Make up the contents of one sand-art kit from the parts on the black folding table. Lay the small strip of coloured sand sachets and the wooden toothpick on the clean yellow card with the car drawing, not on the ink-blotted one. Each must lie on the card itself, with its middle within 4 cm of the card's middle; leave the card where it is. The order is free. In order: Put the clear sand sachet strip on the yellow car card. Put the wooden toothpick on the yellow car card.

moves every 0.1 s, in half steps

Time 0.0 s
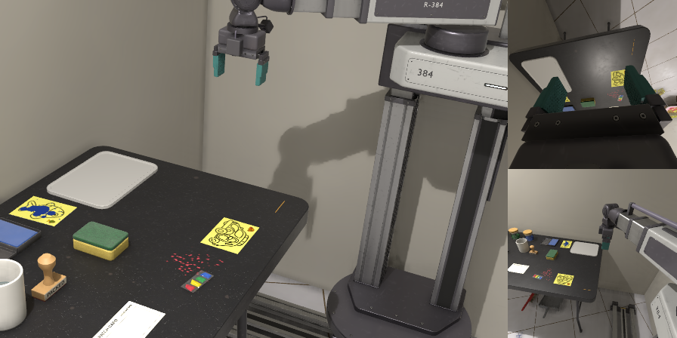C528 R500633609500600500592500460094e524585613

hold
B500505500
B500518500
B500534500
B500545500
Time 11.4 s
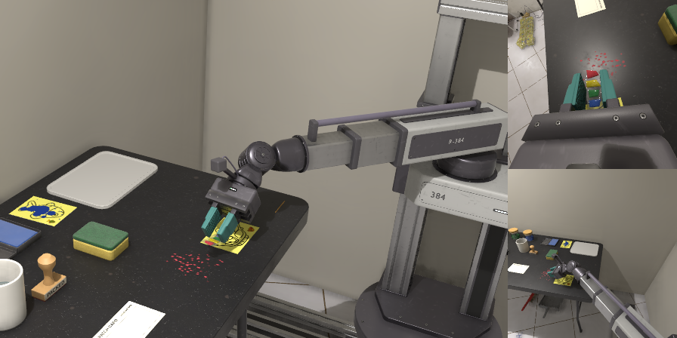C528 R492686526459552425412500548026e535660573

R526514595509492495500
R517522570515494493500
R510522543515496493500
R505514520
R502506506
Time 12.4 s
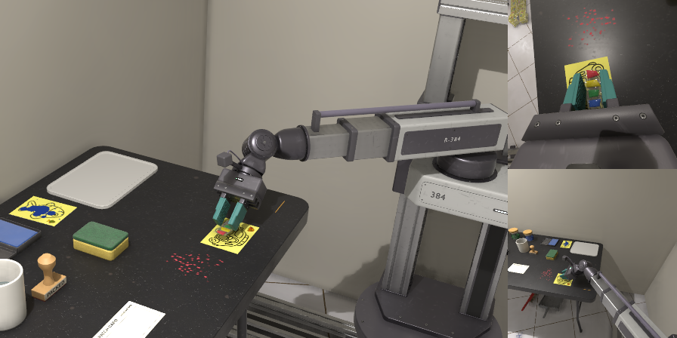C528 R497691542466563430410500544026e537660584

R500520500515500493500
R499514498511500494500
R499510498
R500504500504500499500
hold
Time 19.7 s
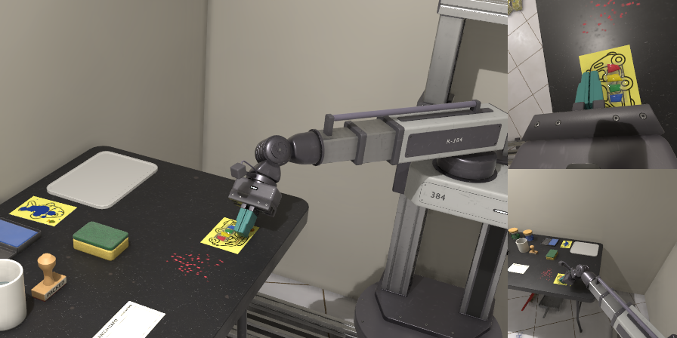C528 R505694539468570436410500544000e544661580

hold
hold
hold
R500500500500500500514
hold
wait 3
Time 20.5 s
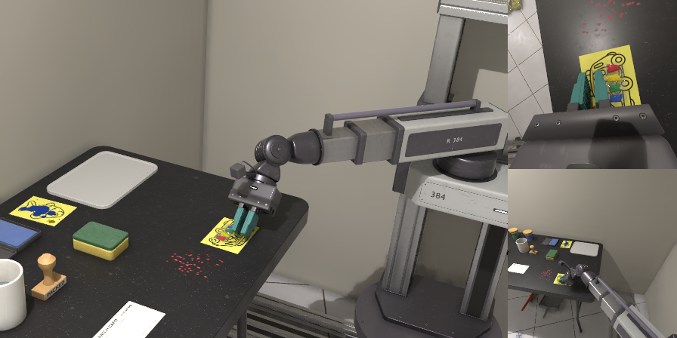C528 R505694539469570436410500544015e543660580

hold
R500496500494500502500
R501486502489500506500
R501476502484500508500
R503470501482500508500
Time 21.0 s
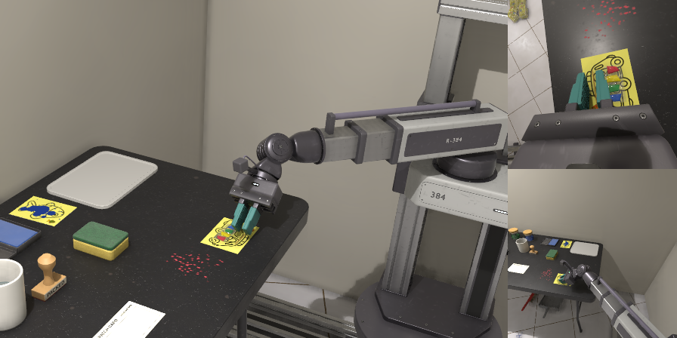C528 R505692539467565432410500544015e544660582

R501476502484500508500
R501486502
hold
hold
hold
R513496514498500501540
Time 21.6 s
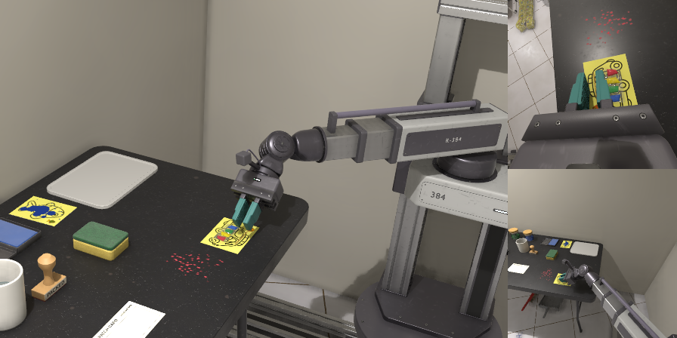C528 R505689540464559427410500544015e546660584

R530492532494500502540
R546488550493500504540
R555486557491500505540
R560484564489500506540
R560484564489500504540
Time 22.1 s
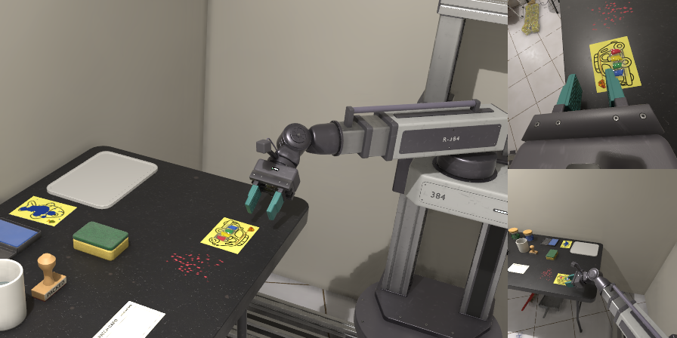C528 R515687549463554424410500544040e558660595

R551486557491500503540
R540490543492500503540
R523494524
hold
hold
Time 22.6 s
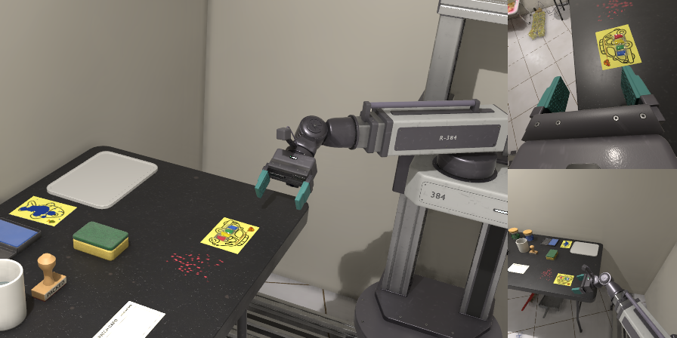C528 R525684560461548421410500544090e567660604

hold
hold
hold
hold
hold
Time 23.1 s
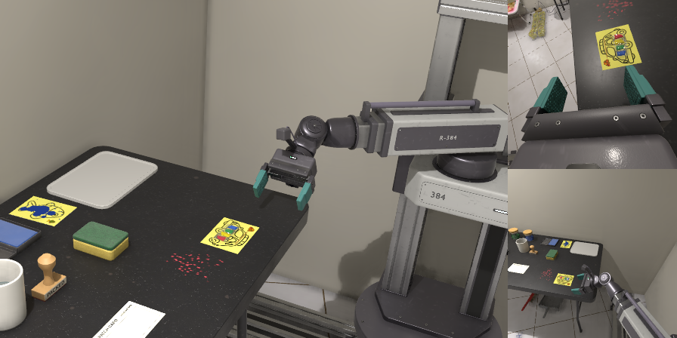C528 R524684560462548421410500544094e567660604

hold
hold
hold
hold
hold
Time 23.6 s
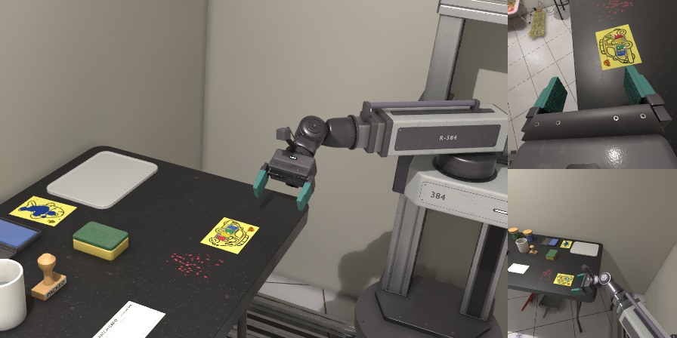C528 R524684560462548421410500544094e567660604

done
